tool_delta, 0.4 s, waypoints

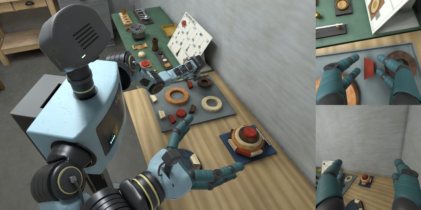R 93 376 242, 79 7 61, 61 11 -79, 112, tips 19 -66 131, 19 66 131, -19 66 131, -19 -66 131. L 193 911 1114, -7 87 49, 99 1 13, 39, tips 19 27 131, 19 -28 131, -19 -27 131, -19 26 130. Base. Camera 984, -1 72 69, 100 2 0

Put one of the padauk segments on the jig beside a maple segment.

R500500499 L486502529500500497501i500500500m500500500r500500500 B500500500
